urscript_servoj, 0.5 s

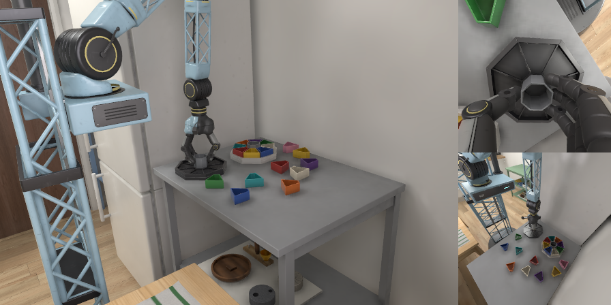R joints -18 51 8 131 -84 4 -33, 455 201 60, -3 2 -100, -77 64 4, 50, tips 0 -34 176, 30 26 177, 0 39 179, -30 27 177. Torso joints 672. Camera -128 -1081 579, 46 82 -34, 86 -50 -6
servoj([-0.3216, 0.8824, 0.1359, 2.2785, -1.4616, 0.0722, -0.5810])
rq_move(172)
set_thumb([0.000, -0.034, 0.176])
set_index([0.030, 0.026, 0.177])
set_middle([0.000, 0.039, 0.179])
set_ring([-0.030, 0.027, 0.177])
set_torso([0.672])

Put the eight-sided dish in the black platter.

servoj([-0.3712, 0.8886, 0.0843, 2.2724, -1.4981, 0.0342, -0.5290])
rq_move(165)
set_thumb([0.000, -0.036, 0.176])
set_index([0.030, 0.029, 0.177])
set_middle([0.000, 0.041, 0.179])
set_ring([-0.030, 0.029, 0.177])
